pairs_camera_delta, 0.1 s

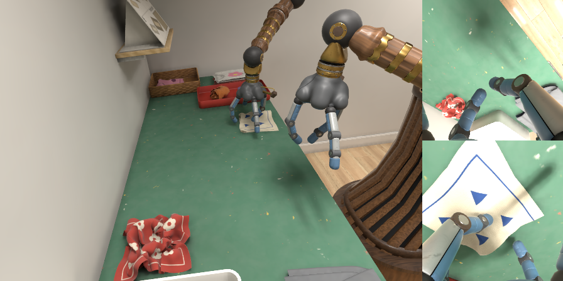R 181 -103 1296, 3 85 52, -100 7 -5, 62, tips 0 -13 179, 140 0 161, 0 69 179, -140 0 160. L 269 -6 769, -7 85 52, 99 2 11, 15, tips 0 5 176, 139 0 161, 0 -29 179, -140 0 160. Base. Camera 644, -10 -84 -52

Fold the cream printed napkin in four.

R: position x=+0 y=+4 z=+2 grip=+1 thumb thumb_x=+0 thumb_y=+0 thumb_z=+0 index index_x=-1 index_y=+0 index_z=+0 middle middle_x=+0 middle_y=+0 middle_z=+0 ring ring_x=+0 ring_y=+0 ring_z=+0 | L: position x=+0 y=+0 z=+0 grip=-1 thumb thumb_x=+0 thumb_y=+0 thumb_z=+0 index index_x=+1 index_y=+0 index_z=-1 middle middle_x=+0 middle_y=+0 middle_z=+0 ring ring_x=+1 ring_y=+0 ring_z=+0 | base forward=+0 left=+0 turn_left=+0.0
